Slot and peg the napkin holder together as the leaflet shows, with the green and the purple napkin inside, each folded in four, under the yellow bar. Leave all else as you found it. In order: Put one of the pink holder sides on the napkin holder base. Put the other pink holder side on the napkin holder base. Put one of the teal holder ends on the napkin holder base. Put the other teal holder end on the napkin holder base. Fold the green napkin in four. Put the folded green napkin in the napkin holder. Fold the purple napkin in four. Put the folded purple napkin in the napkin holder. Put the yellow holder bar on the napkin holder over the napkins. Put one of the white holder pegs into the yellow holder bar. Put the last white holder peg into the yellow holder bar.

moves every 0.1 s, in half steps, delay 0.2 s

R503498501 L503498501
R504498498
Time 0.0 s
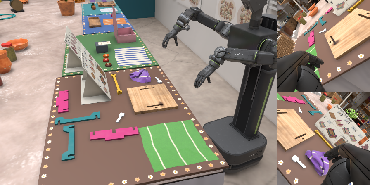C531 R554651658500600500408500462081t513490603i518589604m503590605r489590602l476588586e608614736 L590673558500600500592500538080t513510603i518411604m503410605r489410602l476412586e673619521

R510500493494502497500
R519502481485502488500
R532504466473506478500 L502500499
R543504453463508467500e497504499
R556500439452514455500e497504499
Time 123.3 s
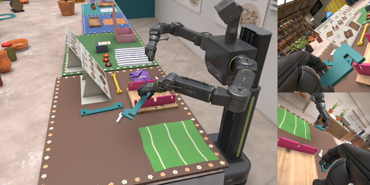C531 R518654607494598483463482409030t513518605i520561605m505560606r491534556l482533550e568632696 L505665516476594525585533459024t512480604i521443605m505443605r492465548l482465543e602639464

R498440470472474503500 L549460569510542520500
R496434466470472502500 L549462569512542519500t504472489i497515495r500499499
R495432464468470503500 L549462569513542520500
R495432464467470501500e471500475 L549462569513542520500
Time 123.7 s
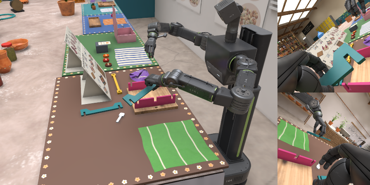C531 R517645602496595470476469408030t513518605i520561605m505560606r491534556l482533550e566632694 L514658528473589537568545442024t512480604i521443605m505443605r492465548l482465543e605640462

R497430463465470502500 L549460569513542520500
R497430463465470502500 L549460569512542519500
R497432463466470504500 L549460569510542520500
R494434463468468503500 L549460569510542520500
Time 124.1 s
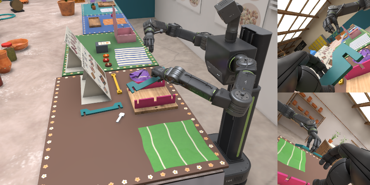C531 R516631594503586449495449414030t513518605i520561605m505560606r491534556l482532550e559632689 L523650542474582551543557430024t514480604i519443605m505443605r492464547l482465543e604645463

R495436460468470503500 L549460569513542520500
R502458447470472502500e451534435 L548462567512542519500e476522515
R507484435474478502500e454550434 L547462564512540519500e462518527
R512514435482486500500 L540468556508534516500t501472490e463520528
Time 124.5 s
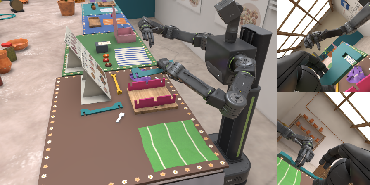C531 R515621588511576436509436424030t513518605i520561605m505560606r491534556l482532550e554634682 L531644553477576560521564427024t514480604i519443605m505443605r492464547l482465543e600648466

R511528447 L531476542506528512500e468518526
R510526468497498499500 L518484527
L511492512502508504500
hold
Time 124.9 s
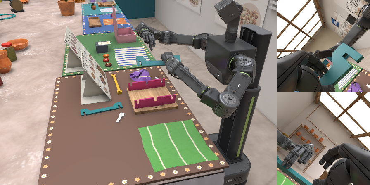C531 R517623577516570430515429432030t513518605i520561605m505560606r491534556l482532550e547641673 L537639563484571568500569428024t513480604i519443605m505443605r492464547l482465543e593651471

hold
hold
R505516484501498497500t500502500i500498500m500498500
R509532470500498496500t500505499i500499500m500498499
R511544460499498494500t500509499i500497500m500496499r500500498l501501498
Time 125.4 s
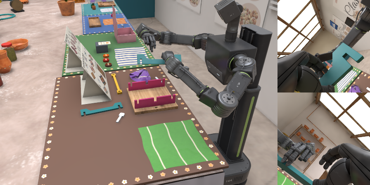C531 R517624576516570431515429432030t513518605i520561605m505560606r491534556l482532550e547642673 L538638563484571568499569428024t513480604i519443605m505443605r492464547l482465543e593651471

R510544459499500494500t500501500i500501500m500499500r500499500l501500500
R512538462t500504499i500498499m500497499r500500499l500500499 Lt500472490
R512532467t500496500i500499500m500502500r500500501l500500501
R512528471
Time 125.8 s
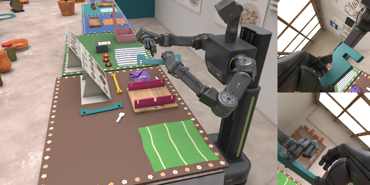C531 R519631569520569431513428432023t513523604i520559605m505557605r491534555l482533549e546646669 L538638563484571568499569428024t513480604i519443605m505443605r492464547l482465543e593651471

R509524475500500500500t500496501i500500501
R508516485
hold
hold
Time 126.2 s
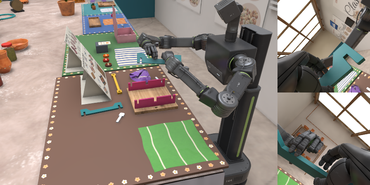C531 R520636565520569431513428432025t513521604i520558605m505559605r491534556l482533550e545648667 L538638563484571568499569428024t511480604i519443605m505443605r492464547l482465543e593651471

hold
Rt500506500i500494500m500496501
hold
Ri500494500m500495500
Rt500505500i500494500m500494500
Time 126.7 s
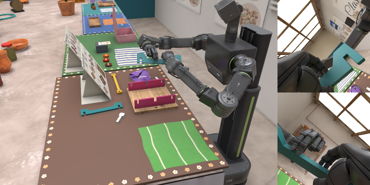C531 R520637564520569431513428432022t513522605i520556606m505557605r491534556l482533550e545649667 L538638563484571568499569428024t511480604i519443605m505443605r492464547l482465543e593651471

Rt500504500i500494500m500494500 Lt503471490i499514496
Rt500504500i500494500m500495500
Rt500505500i500493500m500494500
Rt499500500i500499499m500494500
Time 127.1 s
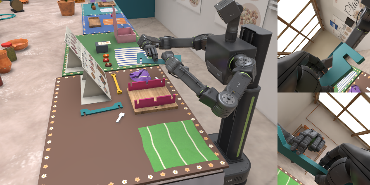C531 R520637564520569431513428432010t513528605i520549606m505551606r491534556l482533550e545649667 L538638563484571568499569428024t511480604i519443605m505443605r492464547l482465543e593651471

Rm500494500
Rt500508498i498493498m500498498
Rt501515495i498491498m500498497r500500498l500500498
Rt502519493i498489497m500496496l501500498
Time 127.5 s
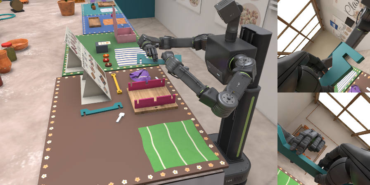C531 R520637564520569431513428432008t513526605i520547606m505546607r491534556l482533550e545649667 L538638563484571568499569428024t512480605i520443605m505443605r492464547l482465543e593651471

Rm500494497r500500497
Rt501516495l501500498
Ri497489496r500500498
Rr500500498l500500498
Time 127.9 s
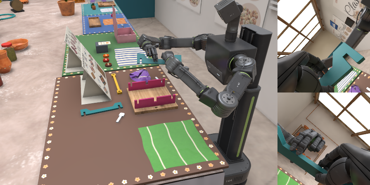C531 R520637564520569431513428432005t513529605i521547607m506547605r491534553l483533548e545649667 L538638563484571569499569428024t512480605i520444605m505443605r492464547l482465543e593651471

hold
Rr500500498l500500498
Lt501485496i499507498m500507498
Rt502516494r500500498l500501498 Lt499500500i500501500m500501500
Lt500501500i500499500m500499500
Lt500501500i500498500m500498500
Ri497488495m499495497r500501498l500501499 Lt500501500i500497500m500498500
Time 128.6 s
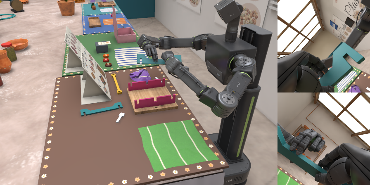C531 R520637564520569431513428432005t513529605i521546607m506547605r492534549l482534544e545649667 L538638563484571569499569428027t512482605i520443605m505443606r492464547l482465543e593651471

Lt500502500i500497500m500497500
Lt500507500i500492500m500492500r500500502l500501503
Rt504517494i496492497m500493497r500501499 Lm500492500r500501503
Lt501504500i500494500r500502506l500502505
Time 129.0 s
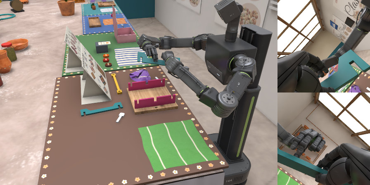C531 R520637564520569431513428432005t511528605i522544606m505548605r492535548l482535543e545649667 L538638563484571569499569428032t512484605i520440605m505440606r492464547l482465543e593651471

Lr500501504l500501503
Lr500500503l500500503
Rt506517494i498490496r500501500 Lr500500502l501500501
Ll501500501
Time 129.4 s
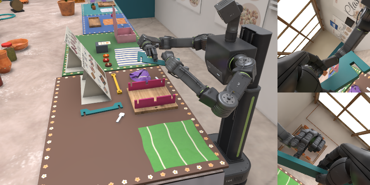C531 R520637564520569431513428432005t511529605i520545606m506547605r492535547l482535543e545649667 L538638563484571568499569428044t512489605i520433605m505433606r492466552l482467547e593651471

Lr500500502l500500501
Ll500500501
Lr500500501l500500501
L506488490
L510470472
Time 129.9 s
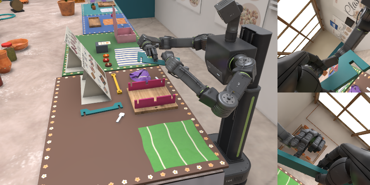C531 R520637564520569431513428432005t512528605i521545606m506547605r492536547l482535543e545649667 L538638563484571568499569428044t513489605i520432605m505432606r492466555l482467549e593651471

L513460451498496496500
L513466430492486493500
R500502500502504499500 L511486422486478489500
R493508504506512495500 L509508426481470485500
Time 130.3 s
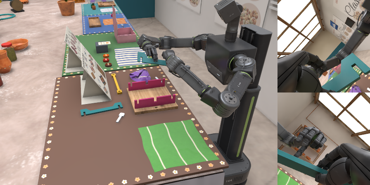C531 R520637564520569431513428432005t512528605i521545606m506547605r492536547l482535543e545649667 L539635559484571568499569428044t513489605i520432605m505432606r492466555l482467550e595649469

R486516507512520492500t506517494 L506524434478468484500e558466468
R480524513514530488500 L504532439477466482500e559466470
R477528512516534487500e511470530 L504534442477466482500
R475528513517538485500e515466533 L503534440477466482500
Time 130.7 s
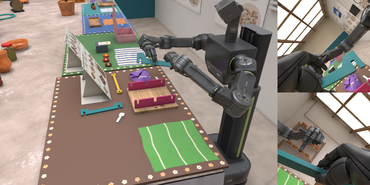C531 R519638564518571432507430429005t512528605i521545606m506547605r492536547l482535543e546648669 L540635546480579558517561423044t513489605i520432605m505432606r492466555l482467550e605644463

R473528514519538484500e512458528 L503534440477466482500e543482487
R473530514519538484500e511458521 L503536440477466482500e536486486
R473532514519538485500 L503538440476466481500
R471530513518538486500t506517494i496489495m499495497 L500534439476466483500
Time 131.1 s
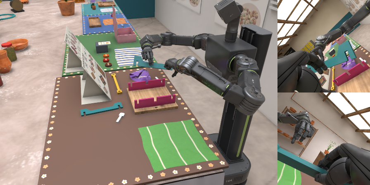C531 R513645567510577437482439423005t513528605i521545606m506547605r492536547l482535543e549641675 L540642533479589540541546421044t513489605i520432605m505432606r492466555l482467550e616638458

R472528512518538486500 L501534441476466483500
R473528514518538486500 L502534443477466482500
R473528514519538485500 L502530447480470483500
R473530514519538484500m499496499 L502526456482476487500
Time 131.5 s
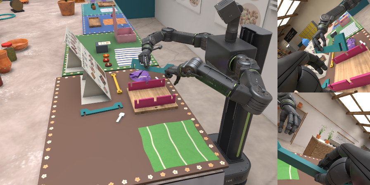C531 R508651569504583444459450424005t514528605i521545606m506546605r492536547l482535543e550633677 L540649522482596523561530427044t513489605i520432605m505432606r492466555l482467550e621636457

R471530513519538484500e498448483 L501518472486484491500
R471530513519538484500e496454479 L502508486
R471528513519538485500e492464477 L503502496497496499500
R472528512519540485500 L502498499
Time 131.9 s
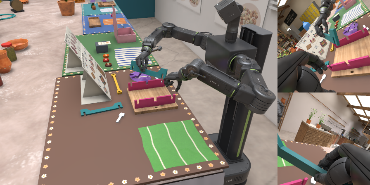C531 R503657571500588453438464430005t514528605i520546606m505546605r492536547l482535543e550624675 L540654514487598512573518434044t513489605i520432605m505432606r492466555l482467550e623636457

R472530512519540485500t503517494
R472530512518540486500
R470530511518538486500
R470530511519538485500
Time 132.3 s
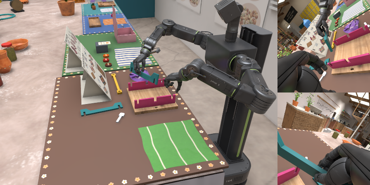C531 R498661574499593463422476442005t514528605i520546606m505546605r492536547l482535543e549621672 L540654514487598512573517434044t513489605i520432605m505432606r492466555l482467550e623636457

R472532510519538485500
R472534512519538484500
R474542511518534486500e482496453
R478552509514530488500e484502456
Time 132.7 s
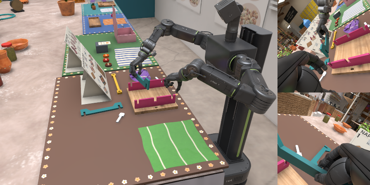C531 R492668576501597474408491462005t514528605i520545606m505546605r492536547l482535543e545619664 L540654514487598511573517434044t513489605i520432605m505432606r492466555l482467550e623636457

R485558506510522493500
R494560505m500497499
R499548503504504498500
R502528504
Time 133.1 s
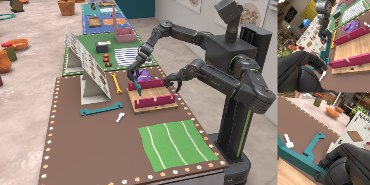C531 R488676577504598481403499477005t514528605i520545606m505546605r492536547l482535543e543620659 L540654514487598511573517434044t513489605i520432605m505432606r492466555l482467550e623636457

R503510501500500500500
hold
hold
hold
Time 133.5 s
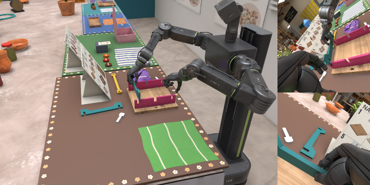C531 R487683578504598483402500478005t514528605i520545606m505547606r492536547l482535543e542623657 L540654514487598512573517434044t513489605i520432605m505432606r492466555l482467550e623636457

hold
hold
L502498504
hold
Rt503516494
L502500504
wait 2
R501502502496502500500 L501498502
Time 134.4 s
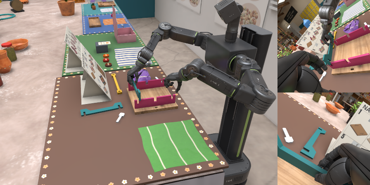C531 R488683578504598482402500478005t513528605i520545606m505547606r492536547l482535543e542623657 L540654514487598512573517434044t513489605i520432605m505432606r492466555l482467550e623636457

R499506503491506500500
R500508504489506501500
R498508505489506501500
hold
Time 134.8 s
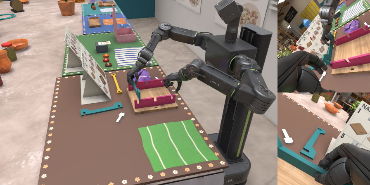C531 R487683578504598479402500480005t513528605i520545606m505547606r492536547l482535543e542623658 L540654514487598512573517434044t513489605i520432605m505432606r492466555l482467550e623636457

R501502502496502500500
hold
hold
hold
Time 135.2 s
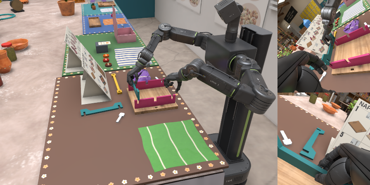C531 R487684578503597475402499482005t513528605i520545606m505547606r492536547l482535543e542625659 L540654514487598512573517434044t513489605i520432605m505432606r492466555l482467550e623636457

R501500502
R503504501
R503510501501502502500
R503512501
R503514501
R503512501t502516495
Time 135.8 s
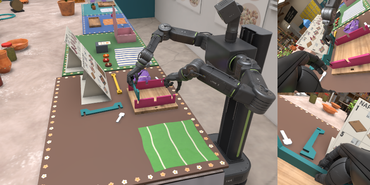C531 R487685578503597476401498483005t513528605i520545606m505547606r492536547l482535543e542626659 L540654514487598512573517434044t513489605i520432605m505432606r492466555l482467550e623636457

R503512501498500501500
R501512502
R501512502
R501514502
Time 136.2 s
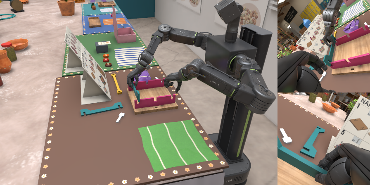C531 R487688578502597475401498483005t512528605i520545606m505547606r492536547l482535543e542627659 L540654514487598512573517434044t513489605i520432605m505432606r492466555l482467550e623636457

R503514501
R503512501e497504495
R503512501e498498492
R501512502e497504495
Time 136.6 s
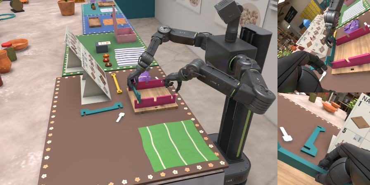C531 R487690578502597475401498483005t512528605i520545606m505547606r492536547l482535543e542628659 L540654514487598512573517434044t513489605i520432605m505432606r492466555l482467550e623636457

R501512502e498508496
R501512502e498506496
R504514503e497508495
R503514501t504516495
